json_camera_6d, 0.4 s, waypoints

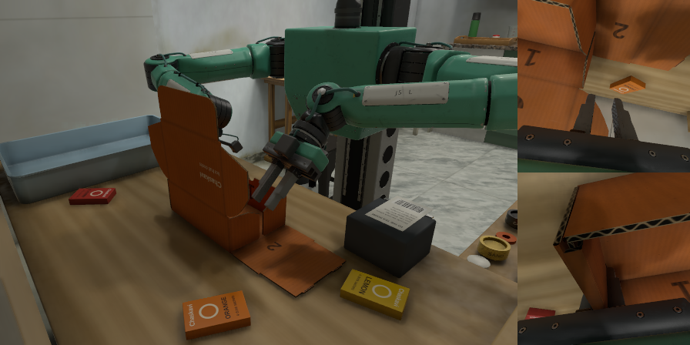R -170 54 851, -30 95 12, 67 29 -69, 9. L 12 47 636, -57 81 -13, 65 35 -67, 25. Base. Camera 423, -2 -91 -41
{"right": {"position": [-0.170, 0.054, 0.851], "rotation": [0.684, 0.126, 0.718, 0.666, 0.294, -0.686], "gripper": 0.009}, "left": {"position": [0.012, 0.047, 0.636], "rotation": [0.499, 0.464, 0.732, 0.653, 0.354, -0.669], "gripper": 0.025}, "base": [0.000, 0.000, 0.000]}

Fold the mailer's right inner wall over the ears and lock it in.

{"right": {"position": [-0.174, 0.053, 0.854], "rotation": [0.733, 0.141, 0.666, 0.652, 0.132, -0.746], "gripper": 0.000}, "left": {"position": [0.083, 0.067, 0.574], "rotation": [0.688, -0.026, 0.725, 0.632, 0.513, -0.581], "gripper": 0.025}, "base": [0.000, 0.000, 0.000]}
